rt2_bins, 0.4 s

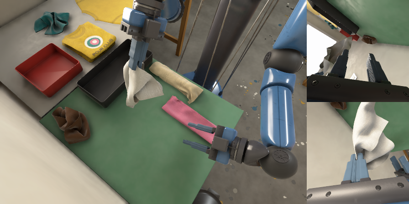R 550 -58 1146, 59 13 -80, -74 48 -47, 3. L 559 152 983, 15 -91 -39, 88 30 -37, 43. Base. Camera 763 158 1503, -38 -28 -88, -60 80 1

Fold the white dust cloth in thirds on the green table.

0 128 124 126 160 137 93 243 129 123 140 108 178 147 138 128 128 128
